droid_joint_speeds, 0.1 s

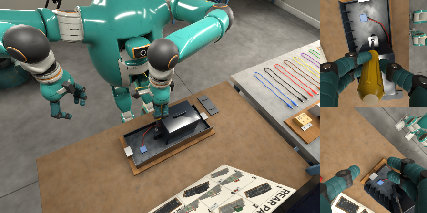R joints 111 96 -83 122 115 -94 -85, 337 -316 295, 0 0 -100, -69 72 0, 40, tips 0 -29 145, 12 28 147, -12 28 146. L joints 112 24 -74 73 -75 94 -119, 450 -70 270, 1 -1 -100, -98 21 -1, 12, tips 0 15 144, 12 -11 144, -12 -17 146. Torso joints 486. Base. Camera 704 -227 742, -46 31 -83, 47 88 6

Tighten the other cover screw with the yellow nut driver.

[0.00, 0.00, 0.00, 0.00, 0.00, 0.00, -0.01, 0.68, 0.000, 0.000, 0.000, 0.000, 0.000, 0.000, 0.000, 0.000, 0.000, -0.09, -0.05, 0.14, 0.01, -0.16, 0.12, -2.17, 1.00, 0.000, 0.000, 0.000, 0.000, 0.000, 0.000, 0.000, 0.000, 0.000, 0.000, 0.000, 0.000, 0.00]
